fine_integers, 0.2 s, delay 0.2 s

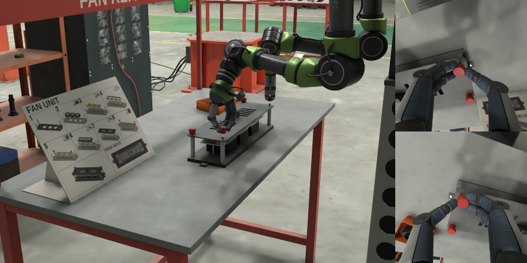R 401 -216 136, 0 0 -100, -35 94 0, 13, tips 0 -14 144, 12 16 146, -12 16 146. L 401 218 135, 0 0 -100, 34 94 0, 13, tips 0 14 144, 12 -16 146, -12 -16 147. Base. Camera -261 1616 647, 45 -83 -32, -88 -47 -1
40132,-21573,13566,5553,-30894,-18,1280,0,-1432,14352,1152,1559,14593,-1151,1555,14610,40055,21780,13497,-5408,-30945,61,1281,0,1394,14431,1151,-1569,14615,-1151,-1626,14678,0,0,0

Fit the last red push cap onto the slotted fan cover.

40130,-21549,13137,5553,-30893,-26,52,0,568,13452,1151,-425,13787,-1151,-519,13630,40065,21787,13191,-5392,-30954,75,0,0,-880,13253,1152,522,13623,-1152,671,13581,21,-2,-1
